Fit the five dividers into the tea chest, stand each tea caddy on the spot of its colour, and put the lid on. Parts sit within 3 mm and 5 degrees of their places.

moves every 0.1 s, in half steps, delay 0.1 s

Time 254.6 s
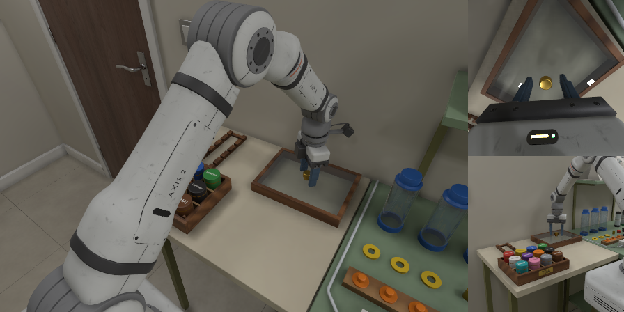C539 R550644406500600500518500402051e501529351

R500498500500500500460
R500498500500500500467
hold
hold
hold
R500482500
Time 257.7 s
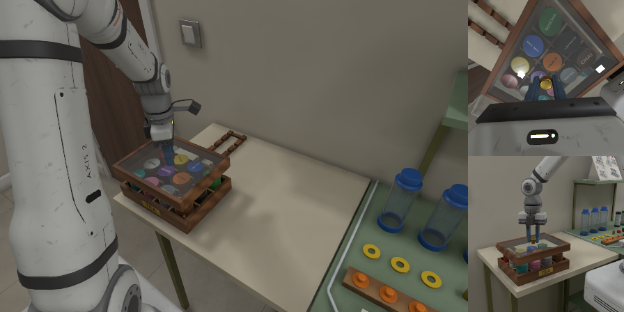C539 R454623405501600500515500401025e452503334

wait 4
R500496500
hold
hold
hold
R502508500502500500500
R504520501
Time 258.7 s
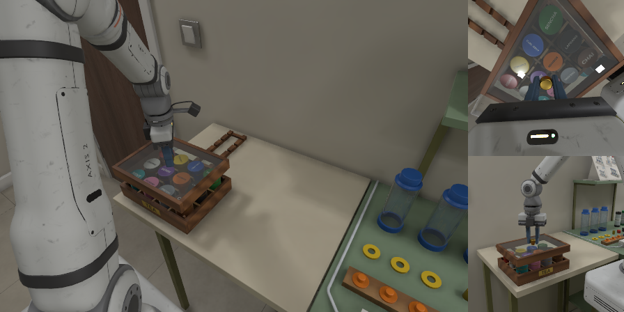C539 R454624405500600500515500401025e452503335

R500526500502500498500
R496526499503500495500
R495520497
R498514498
R502506498
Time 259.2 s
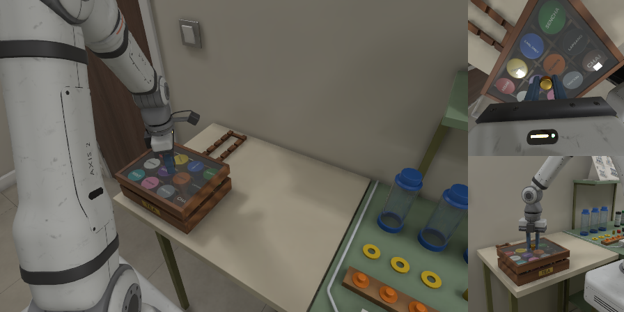C539 R453630405503600502516502401025e451505338

R505502497502500500500
R505500497
R504500499502500502500
R504500501501500504500
R504500503
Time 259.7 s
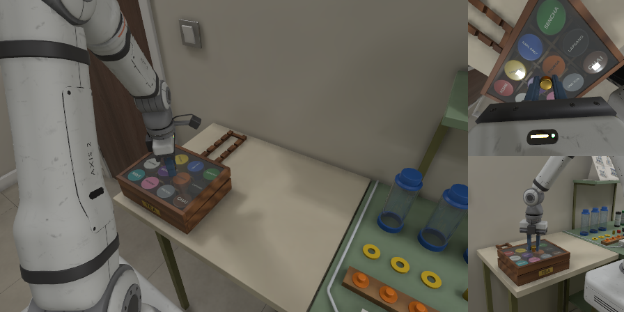C539 R454632404502600503515503401025e452505339

R501498504498500502500
R499498504
R499500504498500500500
R499502504
R500504502498500500500
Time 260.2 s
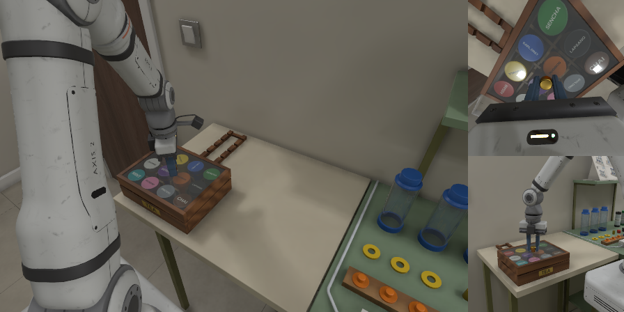C539 R454632405500600501515502401025e452506340

R500504502
hold
hold
R500498500
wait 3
R500500500500500500535
hold
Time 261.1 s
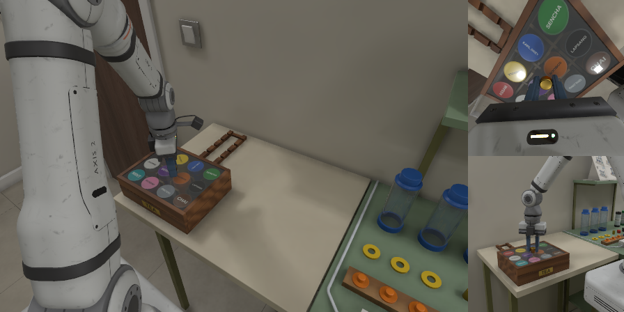C539 R454633405500600500515500401025e452506341

hold
hold
hold
hold
hold
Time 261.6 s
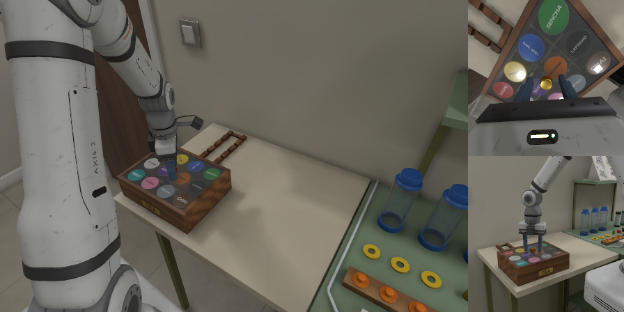C539 R454633405500600501515501401057e452507341

hold
R500488500
R500462500
R501432496
R499410485
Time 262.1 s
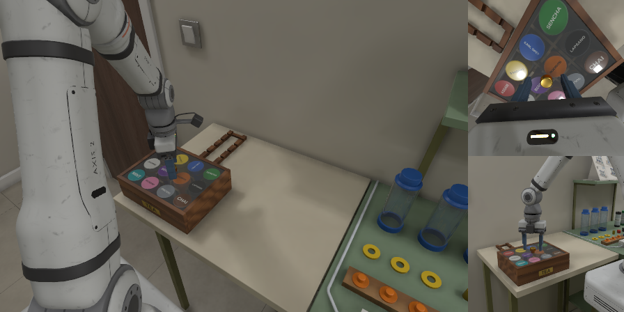C539 R454630405500600500515500401060e452505339

R497402475
R496404471
R497416473
R498438479
R498462487
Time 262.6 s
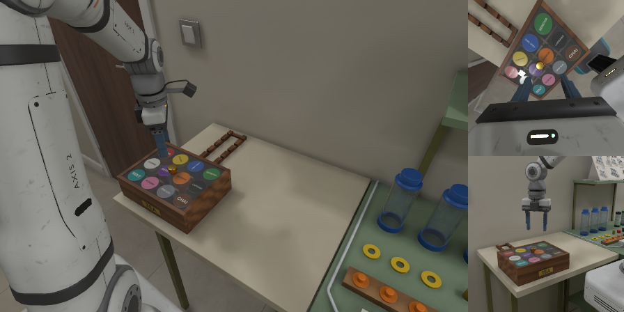C539 R454606399500600501515501401060e451498320

R499484494
hold
hold
hold
hold
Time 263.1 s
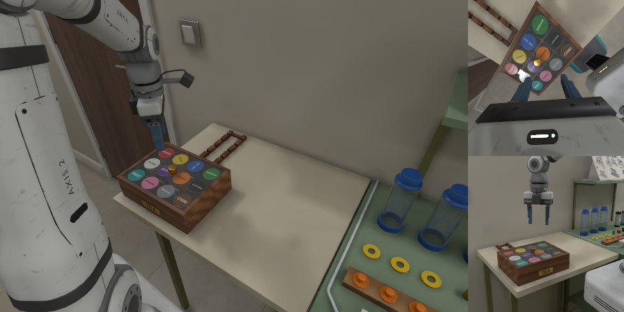C539 R453601398500600500515500401060e451497316

hold
hold
hold
hold
hold
